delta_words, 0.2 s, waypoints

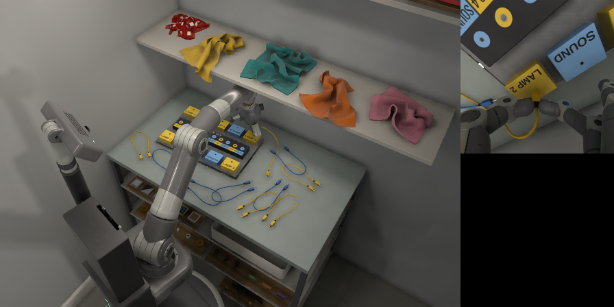R 116 1317 1335, 18 98 12, -33 -6 94, 5, tips 0 -16 158, 30 101 174, 0 12 160, -30 108 170. Base. Camera 1381, 0 74 67, 100 0 0

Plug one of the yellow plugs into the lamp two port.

R left 8 up 4 near 4 tipaway 1 tipright 3 open 4t500497500i500501499m500503500r500501499 B500500500
